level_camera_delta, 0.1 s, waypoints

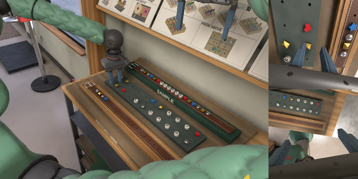R 179 223 572, 0 100 0, 88 0 -47, 110. L -83 607 893, 1 100 -1, -87 0 -49, 33. Camera 683, 1 59 80, 100 -1 0

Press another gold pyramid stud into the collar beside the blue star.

R499500500500500500500 L505511514501504500500
